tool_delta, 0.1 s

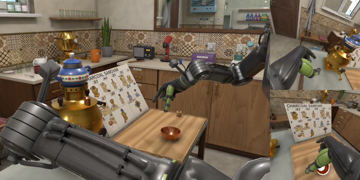R 106 344 945, -46 87 -16, -33 0 94, 72, tips 15 -12 123, 15 105 124, 6 44 74, -10 40 66, -22 39 60. L -200 245 481, 19 58 79, 97 0 -23, 24, tips 15 -20 124, 15 -74 125, 7 -44 74, -10 -40 66, -22 -39 59. Base. Camera 1279, 0 28 96, 100 0 0

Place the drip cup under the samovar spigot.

R448504517497496503499t500500500i500500500m500500499r500500500l500500500 L500500500500500500499t500500500i500500500m500500500r500500500l500500500 B500500500
